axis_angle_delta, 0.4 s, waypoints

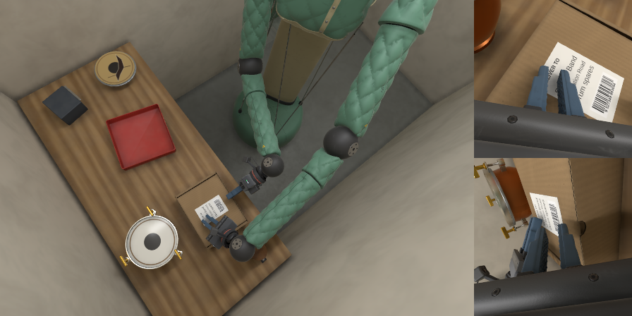R 815 -9 913, 73 -48 -49, -40 27 -87, 15. L 940 -56 896, -20 -74 -64, -96 27 0, 14. Base. Camera 986 -14 2002, -29 -3 -96, -40 91 9

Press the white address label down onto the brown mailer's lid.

right position: -6.0 -4.7 2.9; rotation: 0.26 0.39 0.88 5.7; gripper: 5.4
left position: -3.8 1.0 0.6; rotation: 0.93 0.37 -0.04 0.3
base: 0.0 0.0 0.0
